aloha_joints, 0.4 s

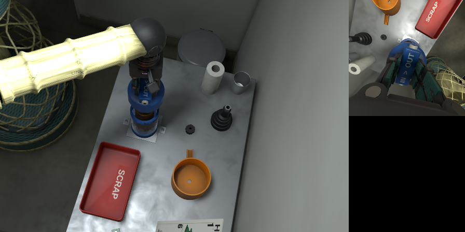R joints 122 36 60 97 -66 -78 -57, 775 -156 255, 0 1 -100, -95 -32 0, 34. Torso joints 668. Base. Camera 961 -617 1213, -8 39 -92, 93 36 7
[2.122, 0.634, 1.051, 1.688, -1.148, -1.362, -1.003, 0.30, 0.668, 0.000, 0.000, 0.000]

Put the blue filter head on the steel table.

[2.112, 0.509, 1.086, 1.695, -1.119, -1.333, -0.883, 0.00, 0.668, 0.000, 0.000, 0.000]
